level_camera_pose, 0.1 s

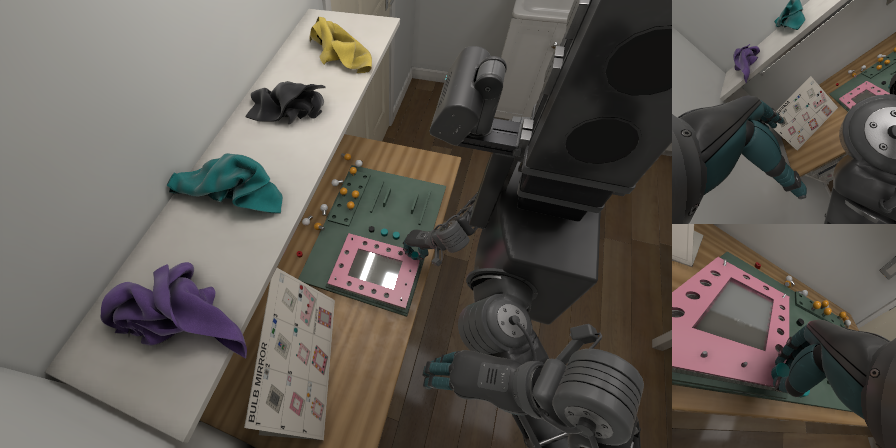R 141 1195 625, 0 100 -1, -79 1 61, 17, tips 15 29 124, 24 61 126, 6 63 125, -10 42 56. L 140 675 120, 0 100 0, 93 0 -36, 96, tips 15 12 123, 21 -106 124, 4 -106 125, -13 -107 122. Base. Camera 1250, -9 84 54, 99 11 0
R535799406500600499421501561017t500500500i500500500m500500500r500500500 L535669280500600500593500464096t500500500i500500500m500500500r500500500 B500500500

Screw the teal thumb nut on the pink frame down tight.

R536798406500600500433500575002t502513496i498493498m500493497
